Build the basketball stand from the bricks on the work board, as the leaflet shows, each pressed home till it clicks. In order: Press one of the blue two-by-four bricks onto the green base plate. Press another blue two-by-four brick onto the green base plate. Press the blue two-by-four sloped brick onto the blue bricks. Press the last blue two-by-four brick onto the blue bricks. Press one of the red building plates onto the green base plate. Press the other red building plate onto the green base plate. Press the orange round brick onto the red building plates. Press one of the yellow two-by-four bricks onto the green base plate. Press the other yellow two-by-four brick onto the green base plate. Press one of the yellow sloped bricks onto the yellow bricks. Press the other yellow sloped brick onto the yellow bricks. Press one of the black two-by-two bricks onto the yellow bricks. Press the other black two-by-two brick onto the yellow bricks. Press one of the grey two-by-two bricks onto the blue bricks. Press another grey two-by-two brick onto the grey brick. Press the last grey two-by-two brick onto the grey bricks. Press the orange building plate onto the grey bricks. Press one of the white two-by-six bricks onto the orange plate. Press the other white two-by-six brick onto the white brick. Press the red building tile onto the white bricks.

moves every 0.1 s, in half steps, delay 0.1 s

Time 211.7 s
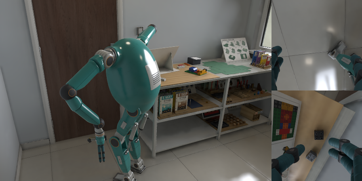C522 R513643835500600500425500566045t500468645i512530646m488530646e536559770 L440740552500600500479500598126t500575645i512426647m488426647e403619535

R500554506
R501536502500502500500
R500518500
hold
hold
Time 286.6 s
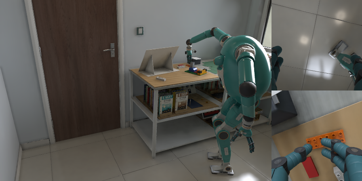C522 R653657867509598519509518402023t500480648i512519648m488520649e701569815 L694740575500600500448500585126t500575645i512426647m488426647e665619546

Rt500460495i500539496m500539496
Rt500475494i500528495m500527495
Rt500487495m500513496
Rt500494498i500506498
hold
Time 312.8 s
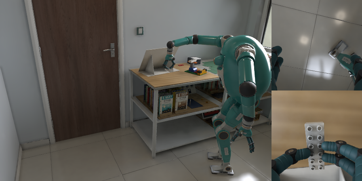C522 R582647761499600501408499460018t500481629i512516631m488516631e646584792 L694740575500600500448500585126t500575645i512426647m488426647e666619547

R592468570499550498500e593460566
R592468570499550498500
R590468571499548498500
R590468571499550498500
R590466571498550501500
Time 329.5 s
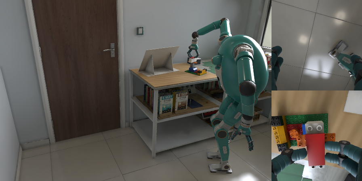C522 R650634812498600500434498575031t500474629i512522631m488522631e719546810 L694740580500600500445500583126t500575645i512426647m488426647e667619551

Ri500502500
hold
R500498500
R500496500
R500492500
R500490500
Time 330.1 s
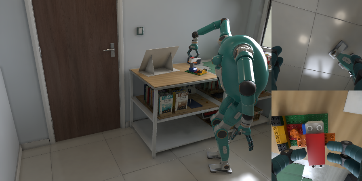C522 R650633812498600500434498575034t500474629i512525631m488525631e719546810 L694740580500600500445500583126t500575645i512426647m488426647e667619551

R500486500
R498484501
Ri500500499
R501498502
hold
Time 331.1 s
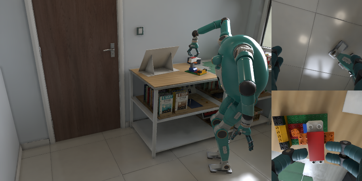C522 R650630812498600500434498575025t500478629i512520630m488520631e720545810 L694740580500600500445500583126t500575645i512426647m488426647e667619551

R500506500i500495500m500496500
R502504499t500498499i500496499m500497499
R502504499t500498500i500497500m500497500
R502504499t500501499i500498499m500498499
R499504498t500508496i500494497m500494497
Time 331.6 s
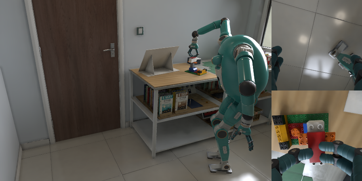C522 R650632812499600500433499574010t500485629i512511630m488512630e720546810 L694740580500600500445500583126t500575645i512426647m488426647e667619551

R499504498499500498500t500501500i500499500m500499500
R500508500t500504499i500497499m500497499
R500512500t500498503i500503502m500503502
R500512500t500499502
R500516500i500504502
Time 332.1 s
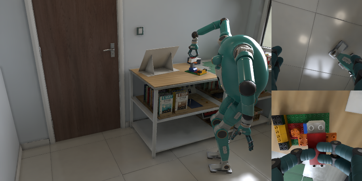C522 R650633811499600500433500574001t500490628i512508629m488508629e719546811 L694740580500600500445500583126t500575645i512426647m488426647e667619551

R500522500t500497502m500504502
R500526500t500497503i500505503m500504503
R500528500t500497504i500505504m500505504
R502530499t500496505i500506505m500505505
Rm500506505
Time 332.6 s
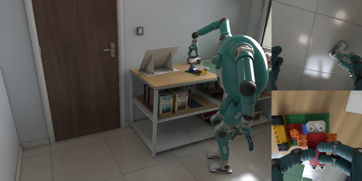C522 R650634811499600500433499574002t500490627i512508628m488509628e718546811 L695740580500600501445500583126t500575645i512426647m488426647e667619551

Rt500495506i500507506m500506506
R500520500m500507506
R500512500t500494507i500508507m500507507
R500504500t500494507i500509507m500508507
R500500500t500494506
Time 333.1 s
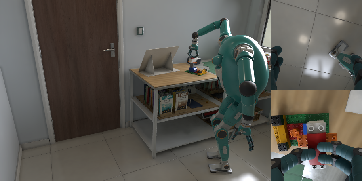C522 R650634811499600500433499574003t500490628i512509629m488509629e718546811 L695740580500600500445500583126t500575645i512426647m488426647e667619551

hold
Rt500496503
hold
Rt500497502i500502502
Rt500498501i500501501m500502501
R502508499m500501500
Rt500499500i500501500
Ri500500499m500500499
Rt500499499i500499499
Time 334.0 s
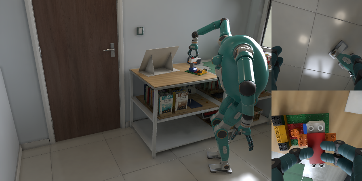C522 R650633811499600500433499574011t500486632i512514633m488514633e719546810 L694740580500600500445500583126t500575645i512426647m488426647e667619551

R502500499t500490499i500508499m500509499
R502488499t500480500i500518499m500518499
R500472500t500479500i500521499m500521499e514500498
R500456500t500489500i500512499m500512499
R509446487t500497499i500504499m500504499
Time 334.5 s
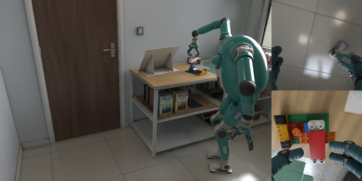C522 R650629811499600500433500574048t500466631i512531631m488531631e720546810 L694740580500600500445500583126t500575645i512426647m488426647e667619551

R524440468t500501500
R534442454t500501499i500499500m500499500
R537450449500500500500
R532462455
R524474468
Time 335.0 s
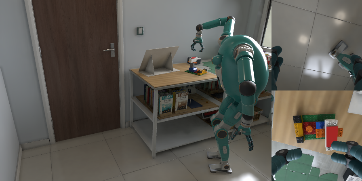C522 R658614801499600500433499574049t500466630i512532630m488532631e730542804 L694740580500600500445500583126t500575645i512426647m488426647e667619551

R515486481
R506494492
hold
hold
hold
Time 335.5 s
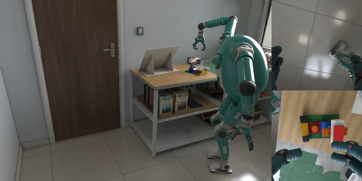C522 R661611797499600500433500574049t500466630i512532631m488532631e734540801 L694740580500600500445500583126t500575645i512426647m488426647e667619551

hold
hold
hold
hold
hold
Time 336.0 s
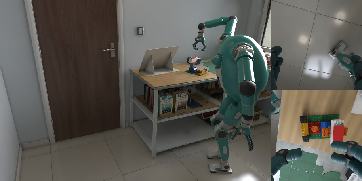C522 R661611797499600500433500574049t500466630i512532631m488532631e734540801 L694740580500600500445500583126t500575645i512426647m488426647e667619551

hold
hold
hold
hold
hold
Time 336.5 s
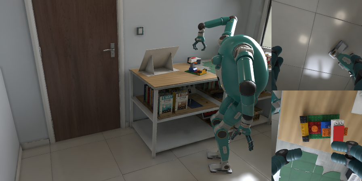C522 R661611797499600500433500574049t500466630i512532631m488532631e734540801 L694740580500600500445500583126t500575645i512426647m488426647e667619551

done
